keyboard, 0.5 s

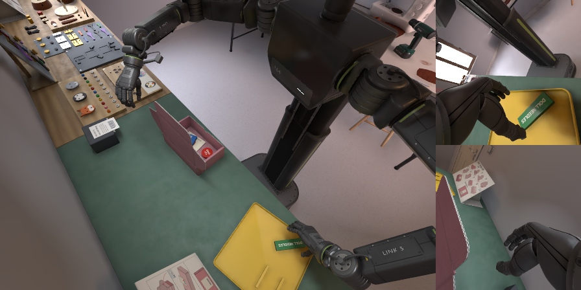R -274 547 553, -5 99 -17, -27 -17 -95, 31, tips 12 17 105, 18 61 105, 4 60 105, -10 61 102, -23 63 91. L 298 753 132, -24 97 -3, 12 0 -99, 67, tips 12 1 105, 18 -79 106, 3 -80 105, -11 -79 102, -23 -79 90. Base. Camera 1629, 3 83 56, 100 -4 0

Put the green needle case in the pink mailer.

L> a2 f34 w4 e2 x8 thumb 0 -5 0 index 0 4 0 middle 0 5 0 ring 0 5 0 little 0 7 2
